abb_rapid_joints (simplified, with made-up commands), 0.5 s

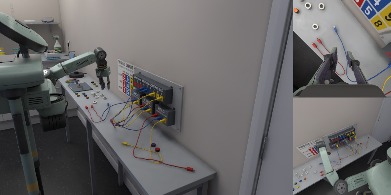R joints -96 106 70 91 84 99 130, 600 425 191, 16 19 -97, 79 -61 1, 28. Torso joints 597. Base. Camera 212 -1123 678, 39 86 -34, 91 -41 1
MoveAbsJ [-95.9,105.6,70.3,90.6,84.5,99.5,130.1], v10, fine, tool0;
g_MoveTo 27.9;
Set_torso [597.3];
Set_base [0.0,0.0,0.0];

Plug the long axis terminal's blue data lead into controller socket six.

MoveAbsJ [-85.2,104.3,81.2,69.9,92.8,96.3,118.2], v300, fine, tool0;
